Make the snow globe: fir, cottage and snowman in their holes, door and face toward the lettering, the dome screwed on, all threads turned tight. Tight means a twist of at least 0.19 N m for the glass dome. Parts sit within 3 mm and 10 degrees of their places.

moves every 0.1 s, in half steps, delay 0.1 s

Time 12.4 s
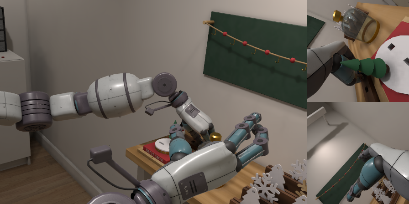C520 R533556382528488595590469469119t521486652i530630654m506630655e461627245 L555626503543585531434506575012t521467653i523422656m508446592e410607500

L499476502t501491498i502513497
L494450500m500500496
L486428498i502511497m500500496
L478410495m500500496
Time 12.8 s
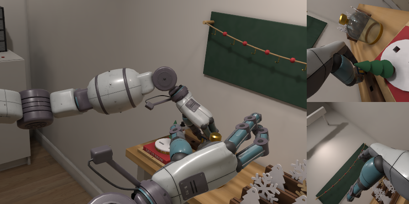C520 R533556382528488595590469469119t521486652i530630654m506630655e461627245 L554617503543585531434506575011t522467653i524424655m509446587e410604501

L471406494m500500496
L464404493e486460525
L455414491i501510497m500500496
L434436488
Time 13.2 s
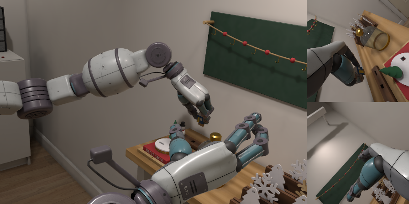C520 R533556382528488595590469469119t521486652i530630654m506630655e461627245 L548599502543585531434506575011t522467653i524424655m509446583e408598505

L415464483m500499497
L402486482
L402500482
L412522483m500499499
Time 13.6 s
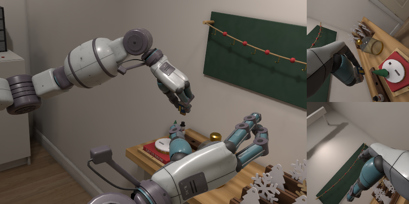C520 R533556382528488595590469469119t521486652i530630654m506630655e460627245 L526592498543584532434506575012t521467653i524424655m509445580e391599514

L431540486e428520523
L458560491500500503500
L483572496
L497578497
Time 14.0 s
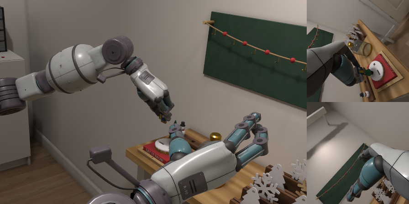C520 R533556382528488595590469469119t521486652i530630654m506630655e461627245 L516603495543585532434505575012t521467653i524424655m509445579e379605517

L500572500
L500554500
L500532500
L500514500
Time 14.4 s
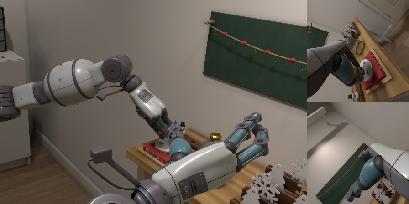C520 R533556382528488595590469469119t521486652i530630654m506630655e461627245 L516614495542585532434505575012t521467653i524424655m509445579e377609516

hold
hold
L501506498502498501500
L503508497504496501500
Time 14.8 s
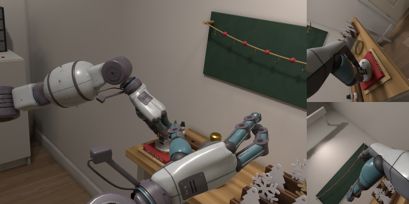C520 R533556382528488595590469469119t521486652i530630654m506630655e461627245 L516616496542585532433504575012t521467653i524424655m509445579e376610516

L504508495504496501500
L501508498
L498510499
L498510499
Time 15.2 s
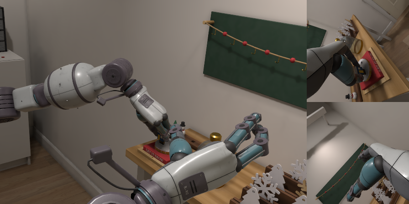C520 R533556382528488595590469469119t521486652i530630654m506630655e461627245 L517617495541584535432503573012t521467653i524424655m509445579e377610515

L500506500
hold
hold
hold
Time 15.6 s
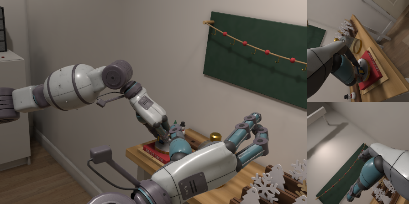C520 R533556382528488595590469469119t521486652i530630654m506630655e461627245 L517618495541584535432503573012t521467653i524424655m509445579e376611515

L500506500t500495499i500505499
L500512500t500501500i500501500
L500512500i500499500
L500508500
Lt500501500i500499500
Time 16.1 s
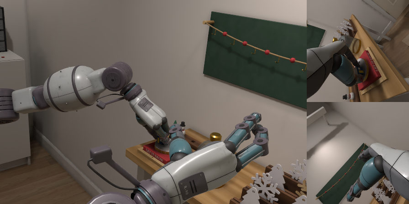C520 R533556382528488595590469469119t521486652i530630654m506630655e461627245 L517620495541584535432503573015t521469653i523423656m509445579e376612515

Li500499500
Lt500505500i499495500m500500501
L500498500t500507500i498487499m500499504
L500488500t500507500i498485498m500501505
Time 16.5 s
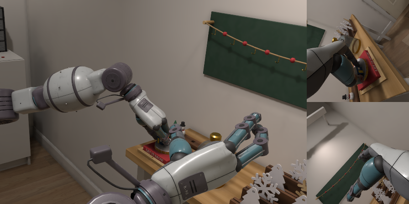C520 R533556382528488595590469469119t521486652i530630654m506630655e461627245 L517621495541584535432503573022t521473653i523416655m509444581e376612515

L500470500t500503500i499492499m500501509
L500446500t501500500i500499500m500501509
L502426501t500498500m500500507
L505418504t500497500
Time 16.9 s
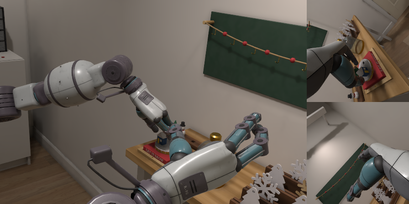C520 R533556382528488595590469469119t521486652i530630654m506630655e461627245 L517610495541584535432503573028t521476653i522409654m509446591e379608516

L509424511500498500500t500498500i500501500
L516446519500486500500m500500501
L520472525498472499500
L524490531498464499500
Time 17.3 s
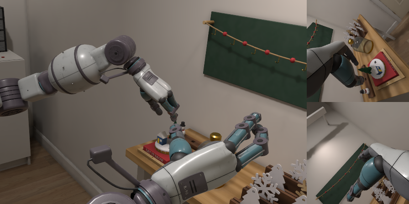C520 R533556382528488595590469469119t521486652i530630654m506630655e461627245 L519598498538585537427503569026t521474653i522410654m509446592e383603516

L527498536498462499500e520492496
L530502539498462496500
L530502539498462496500
L529504537500462497500
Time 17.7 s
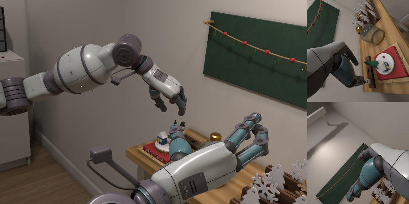C520 R533556382528488595590469469119t521486652i530630654m506630655e461627245 L524598506528585545411505546026t521474653i522410654m509446593e388601515

L528508535500464497500
L528516535500468497500
L529522537501474498500
L529538540501486498500
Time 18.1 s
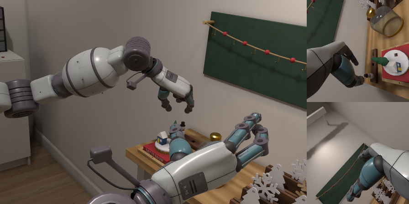C520 R533556382528488595590469469119t521486652i530630654m506630655e461627245 L531601515516585550402507520026t521474653i522410654m509446593e396602511

L527552542
L521550534
L513534522
L505516510
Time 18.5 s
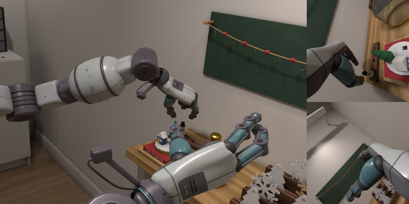C520 R533556382528488595590469469119t521486652i530630654m506630655e461627245 L536610523515585550402507518026t521474653i522410654m509446593e397604509

hold
hold
hold
L502510501t500498500i500501500
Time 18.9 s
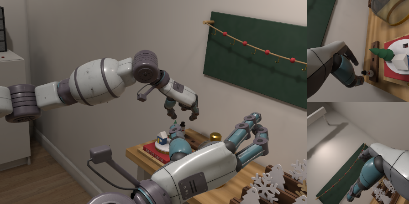C520 R533556382528488595590469469119t521486652i530630654m506630655e461627245 L536611523516585550402508518026t521474653i522410654m509446593e397605509

L503522505t500495500i500504500
L505536510t500495500
L505544512500498500500t500495500i501504500
L504540511t500496500i501504500
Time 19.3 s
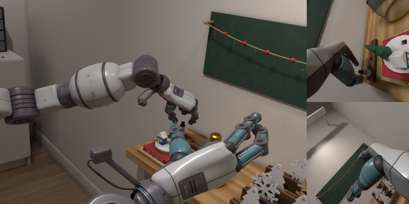C520 R533556382528488595590469469119t521486652i530630654m506630655e461627245 L536617525515585550402507518018t522469653i522414655m509446593e396607508

L502530507t500496500i501504500
Lt500496500i500504500
L500504500t500496500i500504500
Lt500496500i500504500
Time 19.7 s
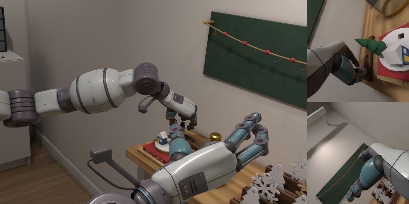C520 R533556382528488595590469469119t521486652i530630654m506630655e461627245 L537621526515585550402507517011t522464653i523419655m509446593e396609508

Lt499495500i500504500
Lt499495500i500504500
L500498500t500495500i501504500
L500488500t500499500i500499500e499488504
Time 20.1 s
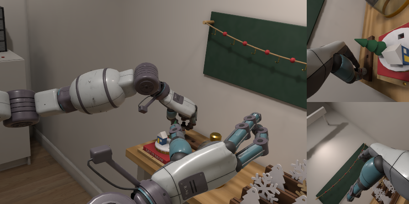C520 R533556382528488595590469469119t521486652i530630654m506630655e461627245 L537621526515585550402507517004t521459654i523422655m509446593e396609508

L500474500t500497499i500503499m500500499
L500450494t501493498i501507498m500500496
L496430486t501491497i501509497
L494412479m500500496
